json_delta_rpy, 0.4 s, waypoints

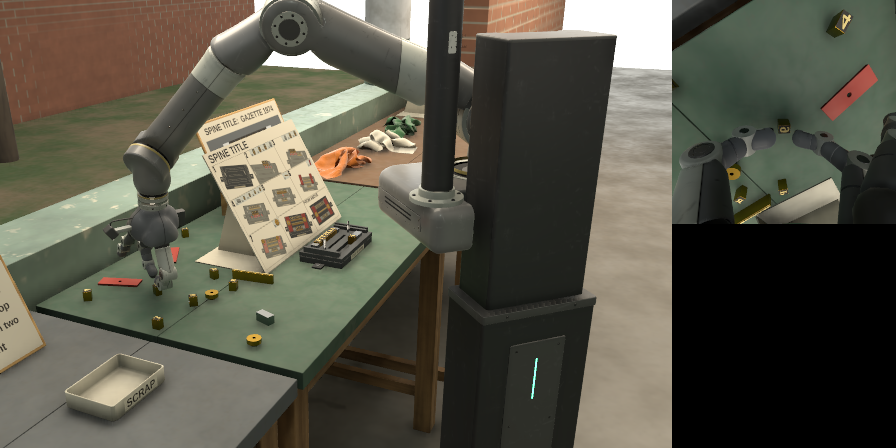R 352 589 836, 14 4 -99, 96 26 14, 19, tips 0 -22 158, 30 125 157, 0 20 160, -30 125 157. Base. Camera -1040 677 1462, 88 -31 -35, -33 -94 0

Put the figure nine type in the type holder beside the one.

{"arm": {"position": {"x": 4.0, "y": 0.9, "z": -22.2}, "rotation": {"roll": 0.0, "pitch": 0.0, "yaw": 0.5}, "grip": 0.06, "thumb": {"thumb_x": 0.0, "thumb_y": 5.3, "thumb_z": -0.1}, "index": {"index_x": 0.0, "index_y": 1.0, "index_z": 0.0}, "middle": {"middle_x": 0.0, "middle_y": -5.5, "middle_z": -0.2}, "ring": {"ring_x": 0.0, "ring_y": 1.0, "ring_z": 0.0}}, "base": {"forward": 0.1, "left": 0.0, "turn_left": 0.0}}
